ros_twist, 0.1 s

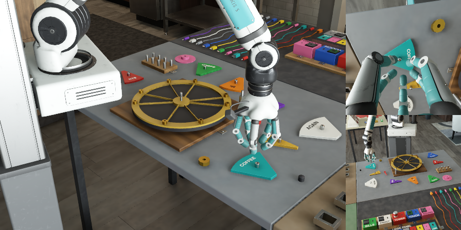R 473 -251 82, 0 0 -100, 67 74 0, 38, tips 0 -34 146, 23 -7 147, 14 19 147, -14 19 147, -23 -7 147. Base. Camera -122 -1047 725, 36 79 -50, 91 -42 -2

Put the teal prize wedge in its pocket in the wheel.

twist: {linear: {x: 0.005, y: -0.025, z: -0.047}, angular: {x: -0.01, y: 0.00, z: -0.39}}
gripper: {position: 0.028}
thumb: {thumb_x: 0.000, thumb_y: 0.028, thumb_z: -0.001}
index: {index_x: -0.015, index_y: -0.002, index_z: 0.000}
middle: {middle_x: -0.005, middle_y: -0.011, middle_z: 0.000}
ring: {ring_x: 0.005, ring_y: -0.011, ring_z: 0.000}
little: {little_x: 0.015, little_y: -0.002, little_z: 0.000}
cmd_vel: {linear: {x: 0.000, y: 0.000}, angular: {z: 0.00}}
